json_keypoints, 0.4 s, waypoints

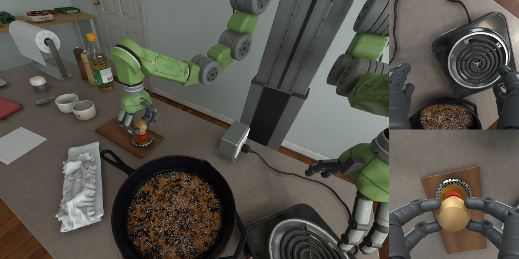R 540 -352 81, 0 0 -100, 98 -18 0, 30, tips 18 -25 130, 18 21 130, -18 24 130, -18 -25 130. L 568 215 189, -1 0 -100, 89 46 0, 126, tips 18 74 147, 18 -74 147, -18 -74 147, -18 74 147. Base. Camera 871 50 523, -66 -36 -67, -52 85 6
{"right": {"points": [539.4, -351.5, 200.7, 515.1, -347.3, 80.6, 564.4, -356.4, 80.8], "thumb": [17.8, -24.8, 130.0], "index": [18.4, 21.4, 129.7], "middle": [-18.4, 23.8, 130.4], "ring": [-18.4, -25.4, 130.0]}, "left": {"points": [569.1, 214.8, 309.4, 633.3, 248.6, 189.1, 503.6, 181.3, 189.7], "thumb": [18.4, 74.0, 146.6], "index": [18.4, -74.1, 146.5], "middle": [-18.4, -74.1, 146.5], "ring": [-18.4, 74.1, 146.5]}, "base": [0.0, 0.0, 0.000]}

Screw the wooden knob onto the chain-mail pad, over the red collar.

{"right": {"points": [539.3, -352.8, 197.5, 530.1, -337.5, 77.5, 548.3, -367.9, 77.5], "thumb": [18.0, -11.9, 124.1], "index": [18.4, 2.2, 119.9], "middle": [-18.4, 1.9, 119.5], "ring": [-18.4, -4.0, 120.0]}, "left": {"points": [569.6, 214.2, 309.7, 633.8, 248.1, 189.5, 504.1, 180.8, 190.0]}}
